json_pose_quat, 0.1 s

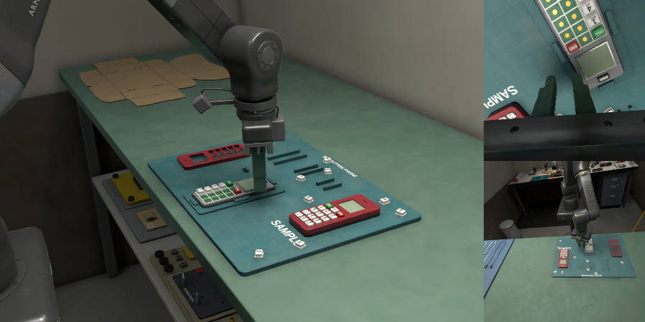R 530 122 44, 0 1 -100, 34 94 1, 20. Base. Camera 197 -777 507, 29 87 -40, 94 -35 -6
{"arm": {"position": [0.530, 0.122, 0.044], "rotation": [0.001, -0.172, -0.985, -0.003], "gripper": 0.020}, "base": [0.000, 0.000, 0.000]}

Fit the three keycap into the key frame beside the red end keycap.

{"arm": {"position": [0.561, 0.095, 0.044], "rotation": [0.000, -0.377, -0.926, -0.003]}}
